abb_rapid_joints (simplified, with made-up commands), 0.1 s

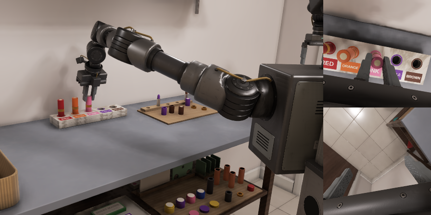R joints 141 17 -141 69 -84 55 122, 568 -315 264, 0 0 -100, 0 100 0, 110. L joints 118 52 -127 48 -74 15 -66, 595 673 92, 28 16 -95, 48 -88 -1, 23. Torso joints 550. Base. Camera -760 624 460, 94 -18 -29, -17 -98 5
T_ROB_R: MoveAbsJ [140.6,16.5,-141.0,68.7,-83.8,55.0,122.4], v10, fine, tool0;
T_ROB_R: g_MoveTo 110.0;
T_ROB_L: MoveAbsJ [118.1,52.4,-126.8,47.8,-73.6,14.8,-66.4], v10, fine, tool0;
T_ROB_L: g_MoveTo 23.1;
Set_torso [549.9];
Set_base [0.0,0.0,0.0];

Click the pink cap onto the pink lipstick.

T_ROB_R: MoveAbsJ [140.1,15.1,-142.1,67.0,-84.1,56.2,121.3], v80, fine, tool0;
T_ROB_L: MoveAbsJ [115.3,51.6,-127.3,45.1,-72.4,16.9,-67.3], v150, fine, tool0;
T_ROB_L: g_MoveTo 0.5;
Set_torso [548.3];
Set_base [0.1,0.0,0.0];
